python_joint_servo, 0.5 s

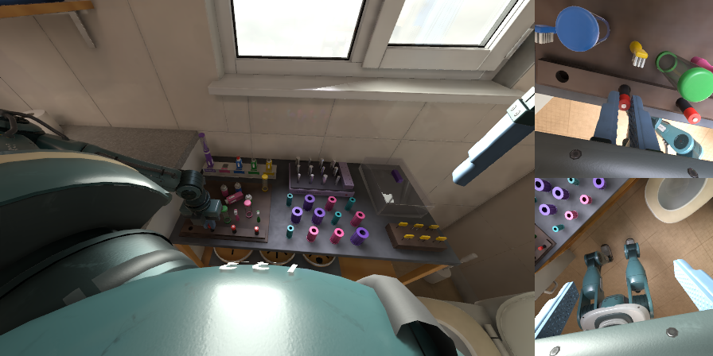R joints 133 39 -95 113 -51 98 -105, 328 -129 468, 0 0 -100, 0 -100 0, 110. L joints 64 89 -109 127 59 -56 76, 248 369 52, 0 0 -100, 47 -88 0, 13. Torso joints 445. Base. Head 32 47. Camera 97 42 604, 58 36 -73, 53 -85 0
right.servo_j([2.321, 0.687, -1.655, 1.970, -0.882, 1.706, -1.835])
right.gripper.move(0.110)
left.servo_j([1.125, 1.547, -1.901, 2.217, 1.022, -0.985, 1.329])
left.gripper.move(0.013)
torso.move(0.445)
base.move(0.000, 0.000, 0.000)
head.move(0.558, 0.816)

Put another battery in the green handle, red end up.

right.servo_j([2.320, 0.685, -1.656, 1.967, -0.883, 1.707, -1.836])
left.servo_j([1.259, 1.638, -1.690, 2.296, 1.286, -1.238, 1.191])
left.gripper.move(0.010)
